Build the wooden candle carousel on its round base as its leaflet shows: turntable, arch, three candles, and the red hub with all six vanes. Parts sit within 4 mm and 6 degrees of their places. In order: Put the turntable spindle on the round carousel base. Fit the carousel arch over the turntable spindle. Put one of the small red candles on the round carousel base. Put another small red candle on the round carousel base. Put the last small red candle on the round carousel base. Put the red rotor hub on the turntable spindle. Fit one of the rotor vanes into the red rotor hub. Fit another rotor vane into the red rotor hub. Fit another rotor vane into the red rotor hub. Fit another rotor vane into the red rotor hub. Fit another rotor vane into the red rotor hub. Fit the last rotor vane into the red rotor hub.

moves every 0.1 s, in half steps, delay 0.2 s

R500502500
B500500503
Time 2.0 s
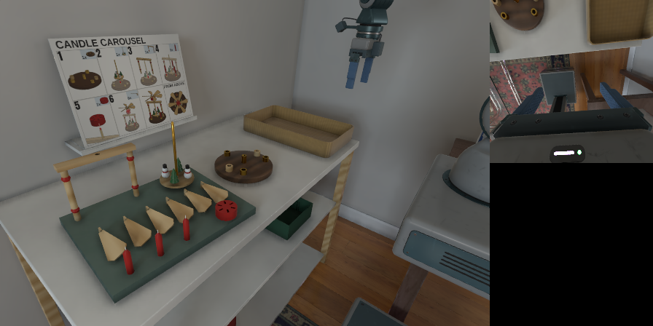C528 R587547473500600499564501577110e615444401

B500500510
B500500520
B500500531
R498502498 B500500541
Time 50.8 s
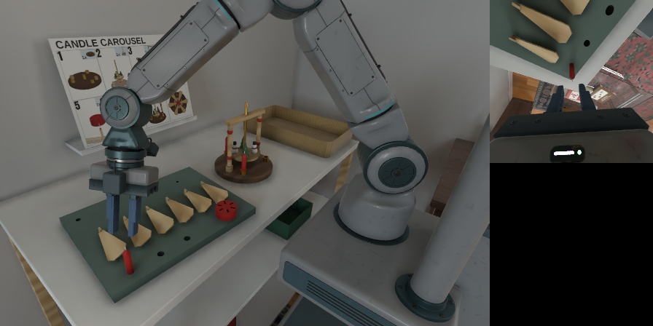C528 R447598356494594467599500484028e518490392

hold
hold
hold
R500514502
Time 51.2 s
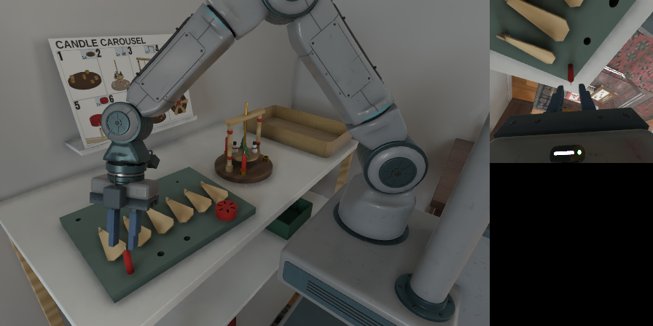C528 R447602355494594466599500484028e517492392

R500528502
R500540502
R500542500500500498497
R502538500
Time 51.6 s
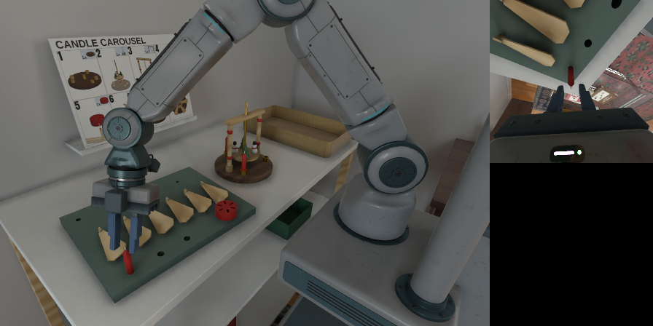C528 R446607356494594466599500484028e514494393

R500530500
R500518502
hold
hold
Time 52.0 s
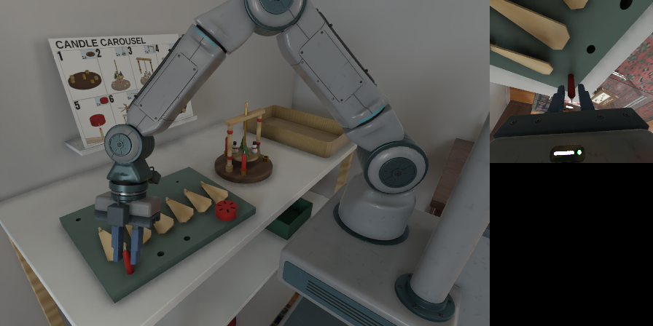C528 R447613356495594466599499484025e511497393

R500500500500500500475
hold
hold
hold
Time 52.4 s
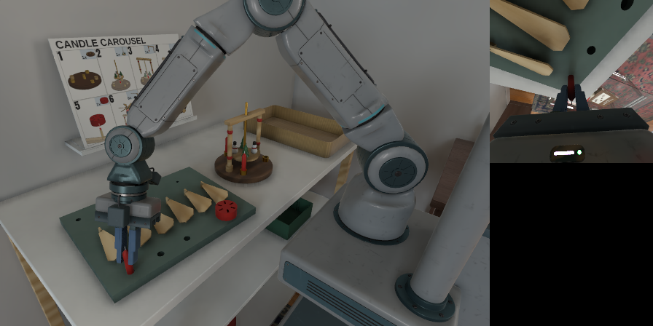C528 R447613356495594466599499484012e511497393

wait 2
R502480500
R502454500
R504424500500502500500e544462500
R506404501500504500500e556452497
R512388503500510500500e571446490
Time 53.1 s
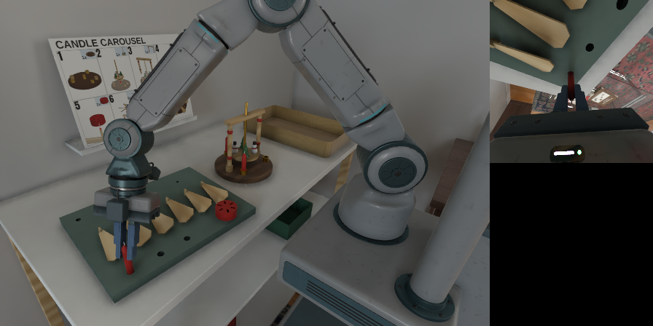C528 R447606356495594466599499484012e516493393

R520380504500514500500e581444487
R531380509500520500500
R543384514500526500500
R558394523500530498500
